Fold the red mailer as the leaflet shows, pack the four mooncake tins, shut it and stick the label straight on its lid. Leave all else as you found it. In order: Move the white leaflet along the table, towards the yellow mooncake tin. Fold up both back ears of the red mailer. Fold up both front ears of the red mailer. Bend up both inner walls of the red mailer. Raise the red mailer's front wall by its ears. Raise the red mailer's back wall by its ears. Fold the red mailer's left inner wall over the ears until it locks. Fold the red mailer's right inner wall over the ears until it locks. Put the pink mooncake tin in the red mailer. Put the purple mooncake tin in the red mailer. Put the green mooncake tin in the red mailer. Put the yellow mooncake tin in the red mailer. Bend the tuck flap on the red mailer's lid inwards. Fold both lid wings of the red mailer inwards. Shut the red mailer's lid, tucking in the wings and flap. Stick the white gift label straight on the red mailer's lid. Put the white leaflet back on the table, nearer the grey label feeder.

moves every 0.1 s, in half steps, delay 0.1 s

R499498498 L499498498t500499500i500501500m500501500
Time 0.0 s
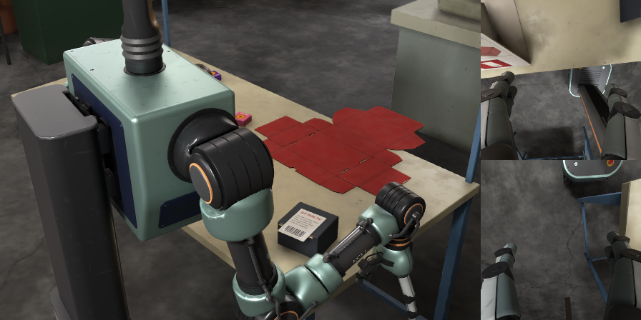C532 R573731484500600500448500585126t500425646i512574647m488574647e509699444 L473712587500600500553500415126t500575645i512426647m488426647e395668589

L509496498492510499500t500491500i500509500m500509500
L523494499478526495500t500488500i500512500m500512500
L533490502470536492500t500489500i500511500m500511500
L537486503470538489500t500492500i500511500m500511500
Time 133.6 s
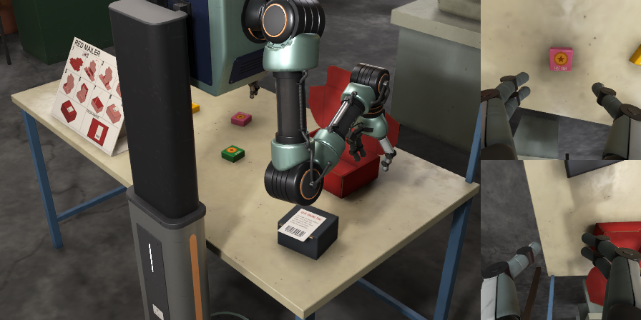C532 R581706580513599511434500575060t500461645i512538646m488538646e526678517 L498732737509599514416500555092t500555645i512446647m488446646e439670670

hold
L499496498
hold
hold
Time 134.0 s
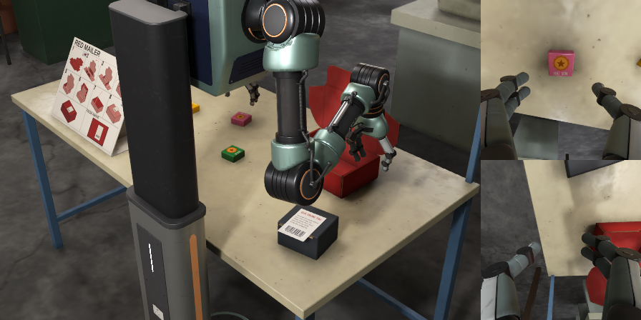C532 R581706580513599511434500575060t500461645i512538646m488538646e526678517 L498736737509599514416500555092t500555645i512446647m488446646e441671669

hold
L500496500
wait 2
L499504498t500498500i500501500m500501500
L499530498t500488500i500509500m500510500
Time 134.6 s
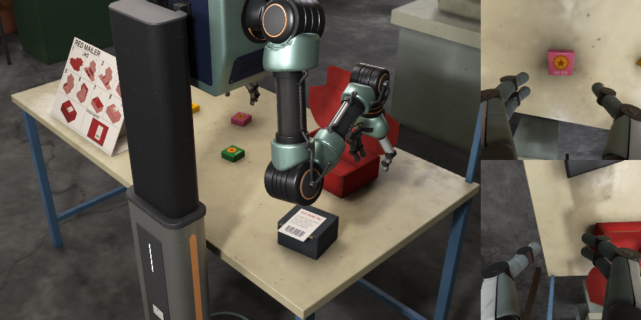C532 R581706580513599511434500575060t500461645i512538646m488538646e526678517 L498736737509599515416500555092t500555645i512446647m488446646e441671669

L500558497500498500500t500486500i500512500m500513500
L502566499t500490500i500512500m500512500
L502562499502498499500i500512500m500512500
L499554498502498499500t500498500i500512500m500512500
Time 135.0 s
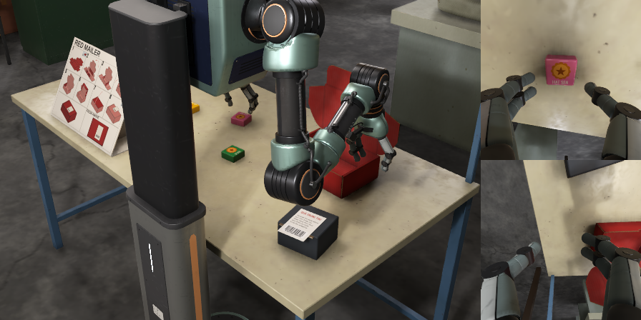C532 R581706580513599511434500575060t500461645i512538646m488538646e526678517 L498747737509599514416500554069t500543645i512456647m488457646e445672668

L497546497t500496500i500512500m500512500
L499524498t500490500i500505500m500505500
Lt500488500i500505500m500505500
Lt500497499i500503499m500503499
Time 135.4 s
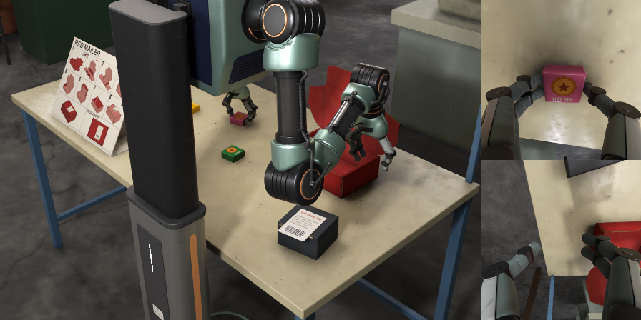C532 R581706580513599511434500575060t500461645i512538646m488538646e526678517 L498756737509598515415500553053t500539646i512468647m488469647e449672668

Lt500493498i500510498m500509498
Lt500486497i500514497m500514497
hold
Lt500482497i500514497m500514497
hold
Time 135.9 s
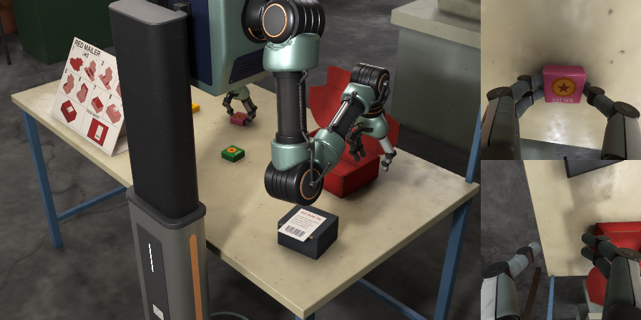C532 R581706580513599511434500575060t500461645i512538646m488538646e526678517 L498756737509598515415500553050t500538645i512470646m488470646e449672668

hold
L499460498
L501422494
L500416479500498500500
L501432457500496500500
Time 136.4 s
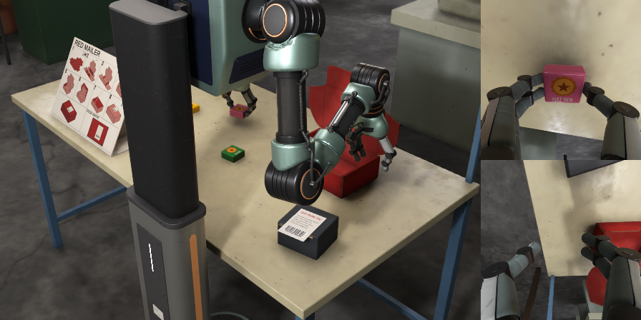C532 R581706580513599511434500575060t500461645i512538646m488538646e526678517 L498748737509598515415500553050t500538645i512470646m488470646e445672667

L501448436500492500500
L503460419500490500500
L504466411499490498500
L504466411499490498500
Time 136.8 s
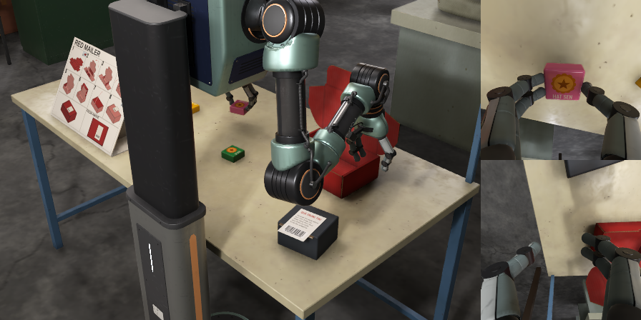C532 R581706580513599511434500575060t500461645i512538646m488538646e526678517 L499736722509598516412500548050t500538645i512470646m488470646e437675660

L505468412498490501500
L505470418498490501500
L503480448
L500492484500498500500
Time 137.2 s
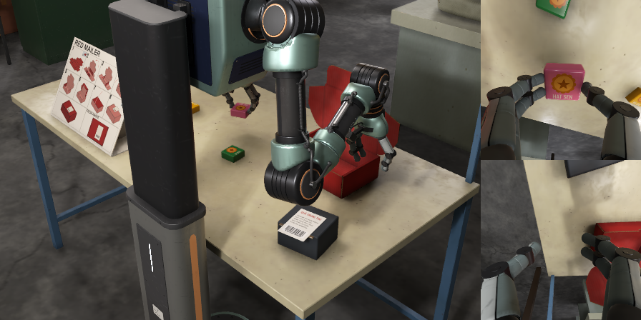C532 R581706580513599511434500575060t500461645i512538646m488538646e526678517 L500729704508598516409500541050t500538645i512470646m488470646e433679647

L499498498
hold
hold
hold
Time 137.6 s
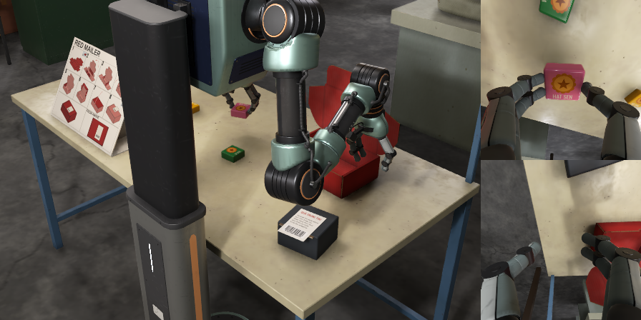C532 R581706580513599511434500575060t500461645i512538646m488538646e526678517 L500729704507598516409500541050t500538645i512470646m488470646e433679645

B499500498
B497501490
B495502480
B492503469
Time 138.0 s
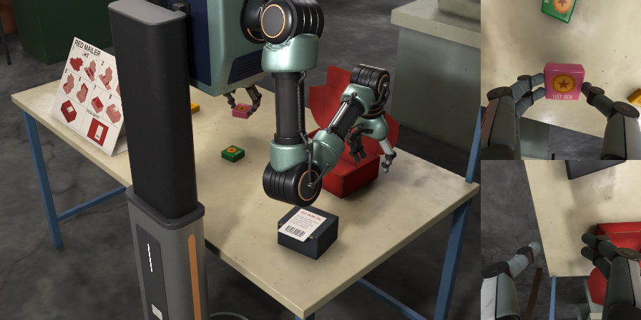C532 R580706577513599511435500576060t500461645i512538646m488538646e525678516 L502729703508598516410500543050t500538645i512470646m488470646e434679645

B489504460
B486505450
B484506442
B483506435
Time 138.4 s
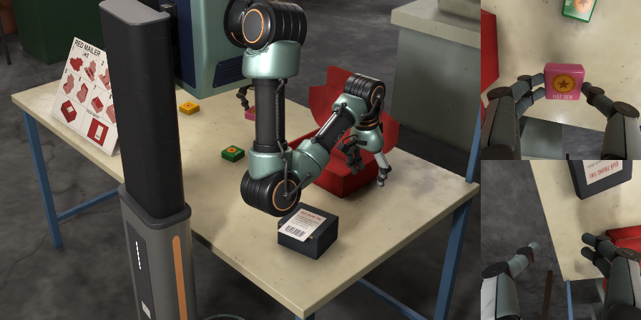C532 R575706561514599509446500584060t500461645i512538646m488538646e513678508 L513729696510598515416500554050t500538645i512470646m488470646e438679648

B481507430
B480508426
B480508423
B479508420
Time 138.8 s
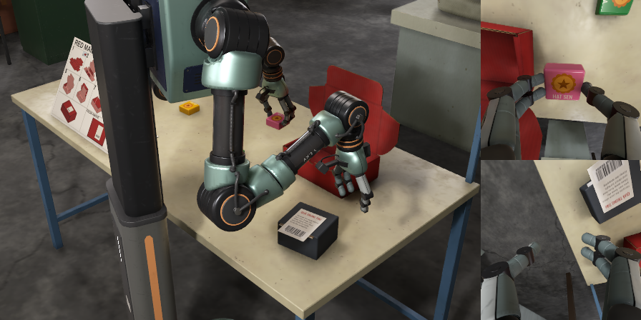C532 R561706537516599506465500594060t500461645i512538646m488538646e491678499 L531729682512598512430500571050t500538645i512470646m488470646e446679651

B479508421
B479509423
B480508424
B481507430
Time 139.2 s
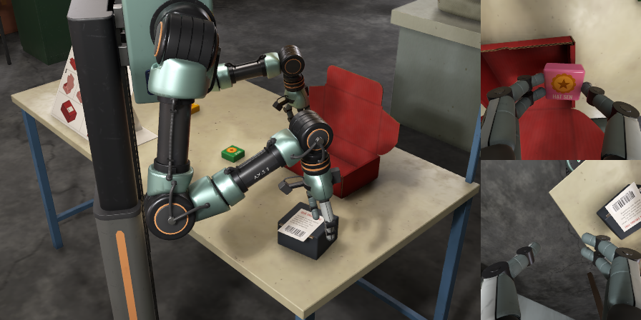C532 R541706514517599502488500599060t500461645i512538646m488538646e463678494 L545729662515598509449500586050t500538645i512470646m488470646e456679652

B483507435
B485506443
B487505450
B489504458
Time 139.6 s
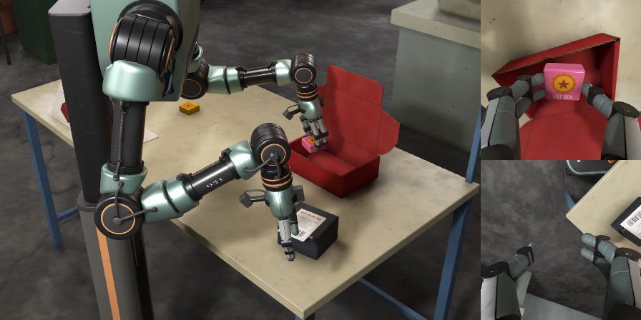C532 R521706500517599499507500600060t500461645i512538646m488538646e440678495 L553729645516598506466500594050t500538645i512470646m488470646e465679652

B491503468
B494501479
B497501490
hold
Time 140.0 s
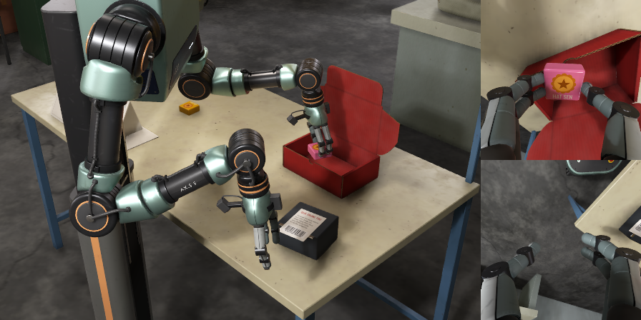C532 R511706495517599497516500599060t500461645i512538646m488538646e428678497 L556729636517598504474500597050t500538645i512470646m488470646e469679650

hold
hold
hold
hold
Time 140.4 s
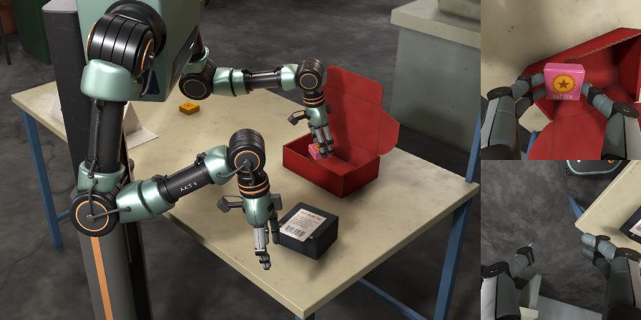C532 R512706495517599497516500599060t500461645i512538646m488538646e428678497 L556729636517598504474500597050t500538645i512470646m488470646e469679651

L527498517500484500500
L558502535500468500500
L571504542500462500500
L571504542500460500500
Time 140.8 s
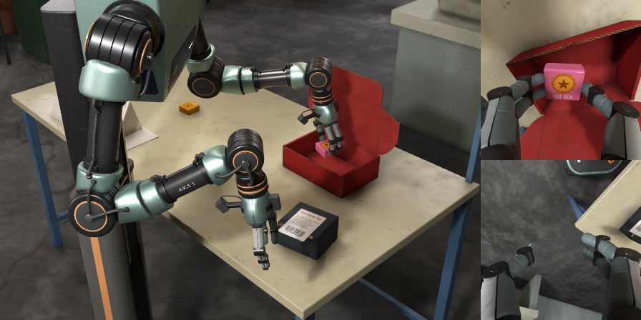C532 R511706495517599497516500599060t500461645i512538646m488538646e428678497 L564730641516599507460500592050t500538645i512470646m488470646e475678651

L570500543500460500500
L562498540502464499500
L538498523502478499500
L512498508
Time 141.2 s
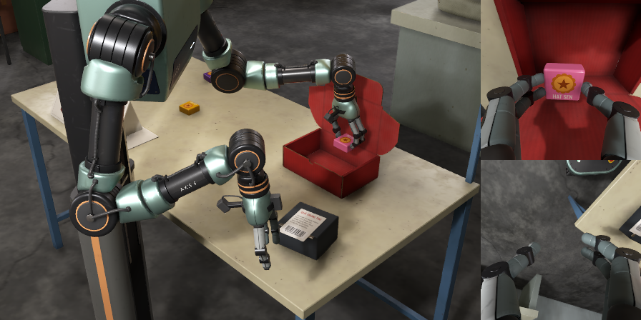C532 R512706495517599497516500599060t500461645i512538646m488538646e428678497 L578730649513599511438500578050t500538645i512470646m488470646e490674651

hold
hold
L497522500
L499546498
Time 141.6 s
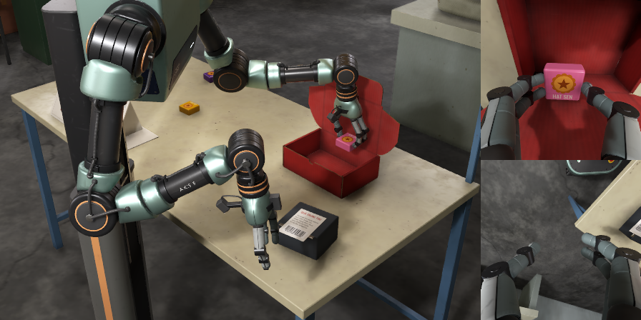C532 R511706495517599497516500599060t500461645i512538646m488538646e428678497 L579731650513598511435500576050t500538645i512470646m488470646e492674651

L499554498
L499554498
L497554500
L496554501499500498500
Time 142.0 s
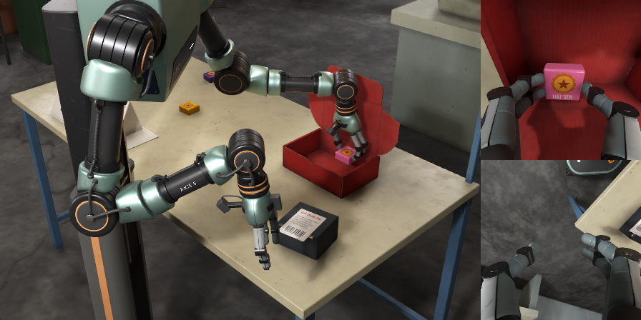C532 R512706495517599497516500599060t500461645i512538646m488538646e428678497 L579744650513599511436500576050t500538645i512470646m488470646e493674648

L497552500
L497550500
L500528500
hold
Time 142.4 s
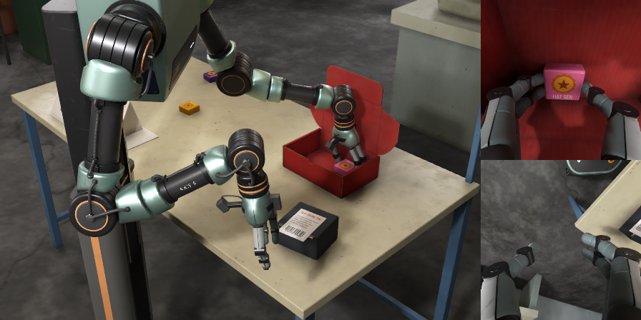C532 R512706495517599497516500599060t500461645i512538646m488538646e428678497 L579754650513598511436500576050t500538645i512470646m488470646e495674646

L497506500
hold
L500500500500500500500
hold
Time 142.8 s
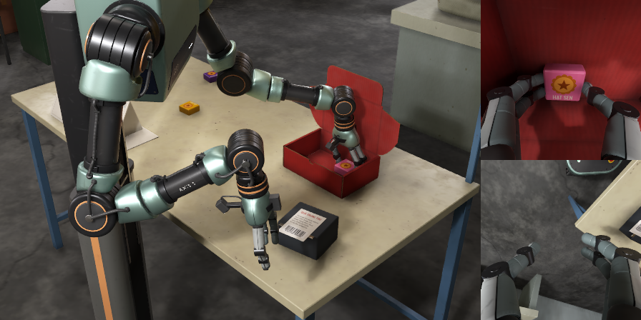C532 R511706495517599497516500599060t500461645i512538646m488538646e428678497 L580754650514598511436500576050t500538645i512470646m488470646e495674645

L498500501
hold
hold
L498498501
hold
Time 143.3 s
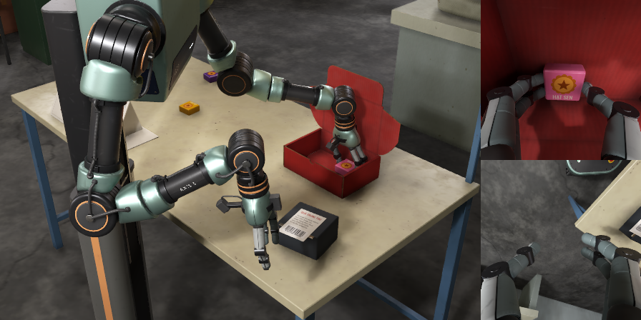C532 R511706495517599497516500599060t500461645i512538646m488538646e428678497 L580754650514598511436500577050t500538645i512470646m488470646e495674645

hold
L497498500
Lt500487497i500510498m500510498
Lt500495500i500503500m500503500
Lt500501500i500499500m500499500
Lt500502500i500498500m500498500
Lt500503500i500497500m500497500
hold
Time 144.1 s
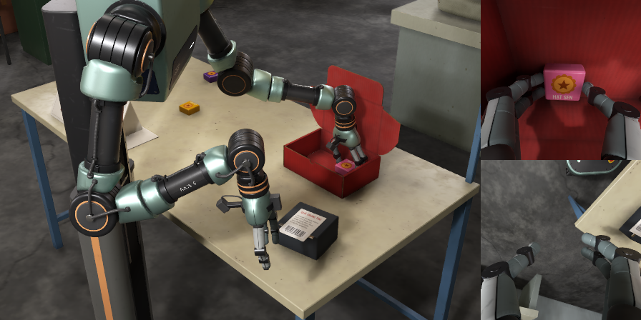C532 R512706495517599497516500599060t500461645i512538646m488538646e428678497 L580754650514598511436500576055t500540645i512468647m488468646e495674645

L499496498t500501500i500498500m500498500
L496482498t500498500i500496500m500496500
L494466499t500497500m500496500
L496440501
L497416500
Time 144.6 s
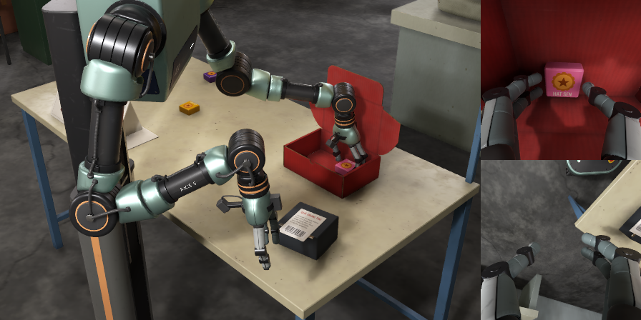C532 R512706495517599497516500599060t500461645i512538646m488538646e428678497 L579751650514598511436500576058t500540646i512464647m488464646e494675646

L497408500i500499500
L497416500
L498446501
hold
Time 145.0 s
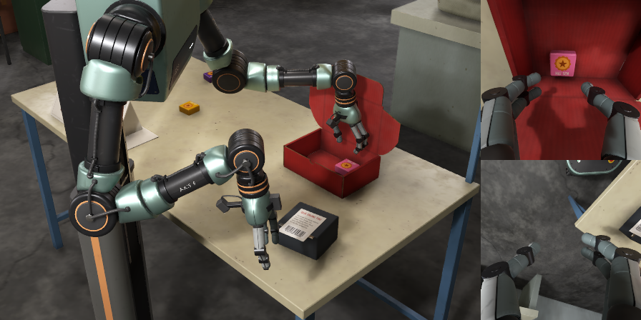C532 R511706495517599497516500599060t500461645i512538646m488538646e428678497 L579733650514598511436501576058t500539646i512463647m488463646e492674651

hold
hold
hold
hold
L458502512495506497500t500508500i500491500m500491500
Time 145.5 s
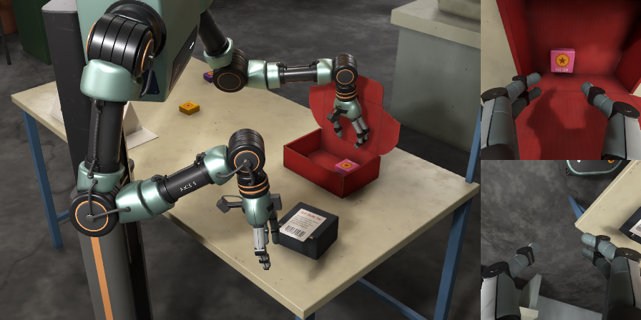C532 R512706495517599497516500599060t500461645i512538646m488538646e428678497 L579730650514598511436500576058t500539646i512463647m488463646e492674651

L417506525491512492500t500515500i500484500m500484500
L398508531489516491500
L398508531489516491500
L402510530489516491500
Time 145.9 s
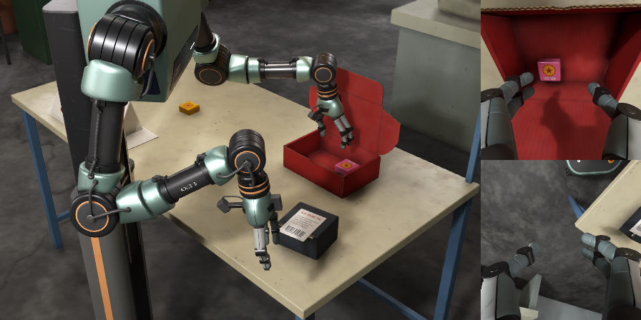C532 R512706495517599498516500599060t500461645i512538646m488538646e428678497 L566732654519598505442507581083t500551646i512450647m488450647e476673665

L410510526489514493500
L443504513493508498500
L483500501497504500500
L499498498
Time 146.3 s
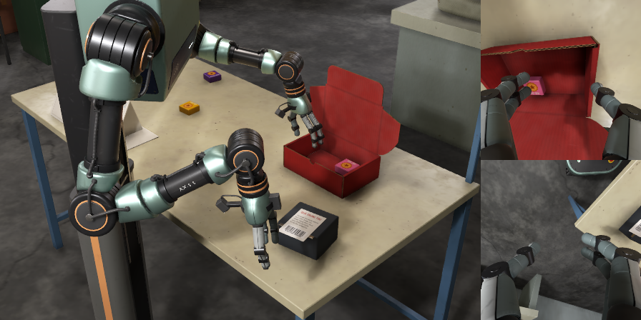C532 R511706495517599497516500599060t500461645i512538646m488538646e428678497 L548734659524597496450515585089t500553646i512447647m488448646e460661684

hold
hold
B498504503
B495511508
